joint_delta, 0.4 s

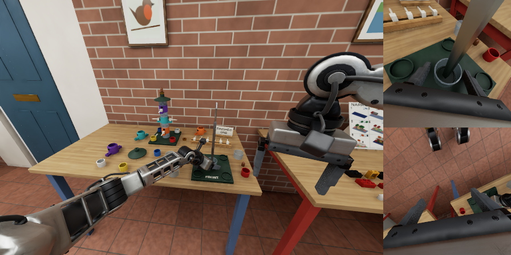R joints 109 28 -87 101 -71 98 -105, 397 -74 275, 0 0 -100, 0 100 0, 110. L joints 46 28 -48 70 -128 40 -4, 659 149 33, 68 -39 -62, -50 -87 0, 78. Torso joints 311. Base. Camera 125 36 497, 83 36 -43, 40 -92 0

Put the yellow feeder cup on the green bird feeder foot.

L484540510569492525530500
